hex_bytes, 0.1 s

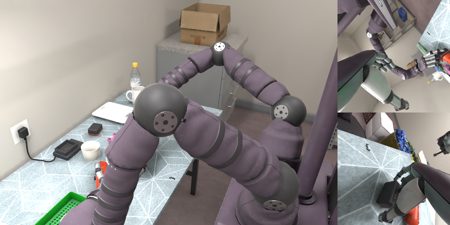R -111 791 949, -33 94 -7, 20 0 -98, 64, tips 15 -13 140, 15 97 141, 6 35 80, -9 32 70, -22 32 63. L -149 581 692, -24 -3 97, -97 0 -24, 95, tips 15 13 140, 21 -97 141, 4 -97 140, -12 -98 136, -27 -100 121. Camera 1505, 1 50 87, 100 -2 0

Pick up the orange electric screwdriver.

7FC7FC80480080080071980080080080080080080080080080080080080080080080080080080080080029F800800800800800800800800800800800800800800800
